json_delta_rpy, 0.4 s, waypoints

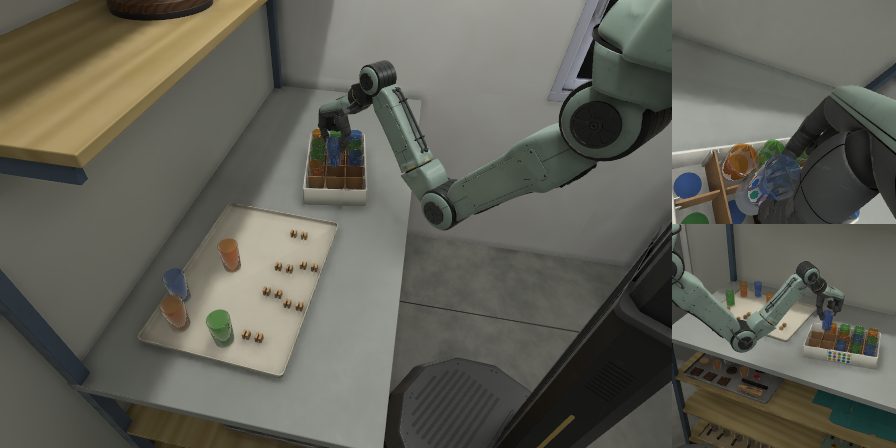R 703 -55 171, 2 0 -100, 100 -4 2, 26, tips 19 25 149, 20 85 150, 8 54 76, -13 52 67. Base. Camera -2 673 817, 50 -52 -69, -72 -70 1

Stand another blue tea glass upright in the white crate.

{"arm": {"position": {"x": 4.1, "y": -13.2, "z": -1.7}, "rotation": {"roll": -0.2, "pitch": -0.2, "yaw": -0.1}, "grip": 0.09, "thumb": {"thumb_x": 1.1, "thumb_y": 12.3, "thumb_z": -1.9}, "index": {"index_x": 0.8, "index_y": -11.9, "index_z": -2.5}, "middle": {"middle_x": 0.0, "middle_y": -0.5, "middle_z": 0.5}, "ring": {"ring_x": 0.0, "ring_y": 0.1, "ring_z": 0.0}}, "base": {"forward": -0.1, "left": 0.0, "turn_left": 0.0}}
